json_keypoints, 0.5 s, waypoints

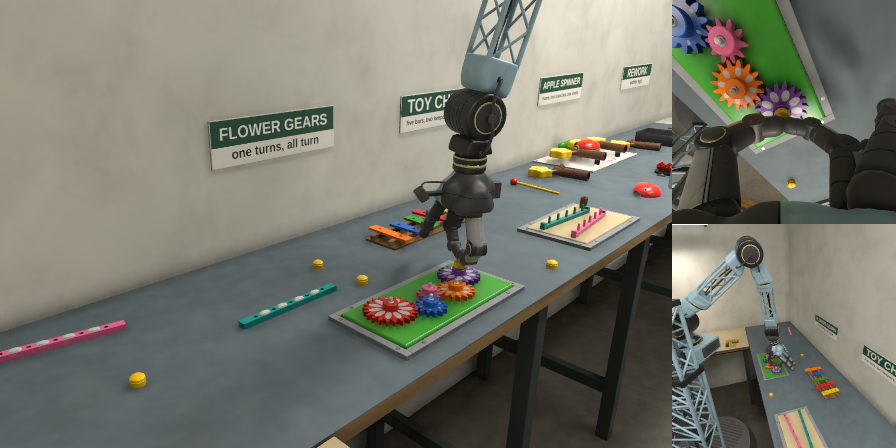R 343 -401 54, 1 -4 -100, 1 -100 4, 0, tips 0 -11 156, 30 120 161, 0 7 158, -30 121 160. Base. Camera 765 534 478, -18 -93 -33, -98 19 0
{"arm": {"points": [342.6, -397.0, 173.8, 343.1, -391.4, 53.5, 343.4, -411.4, 54.3], "thumb": [0.0, -11.4, 155.9], "index": [30.3, 119.8, 160.9], "middle": [0.0, 7.2, 158.4], "ring": [-30.3, 121.0, 159.7]}, "base": [0.0, 0.0, 0.000]}

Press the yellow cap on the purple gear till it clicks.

{"arm": {"points": [341.6, -396.9, 160.8, 341.8, -391.2, 40.5, 342.0, -411.2, 41.3], "thumb": [0.0, 0.7, 149.8], "index": [30.3, 105.2, 171.0], "middle": [0.0, -13.8, 146.2], "ring": [-30.3, 106.9, 169.6]}}
